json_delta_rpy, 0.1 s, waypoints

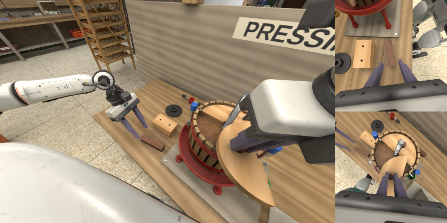R 306 -72 307, 24 7 -97, 28 -96 0, 17. L 362 259 89, -4 -40 -92, -100 9 0, 54. Base. Camera 144 31 529, 63 27 -73, 39 -92 0

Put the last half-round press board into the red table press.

{"right": {"position": {"x": -14.6, "y": -1.5, "z": 20.0}, "rotation": {"roll": 0.1, "pitch": -0.2, "yaw": 5.6}, "grip": 0.00}, "left": {"position": {"x": 0.0, "y": -0.2, "z": 0.5}, "rotation": {"roll": -0.4, "pitch": 0.2, "yaw": -0.4}}, "base": {"forward": -0.5, "left": -0.1, "turn_left": 0.0}}
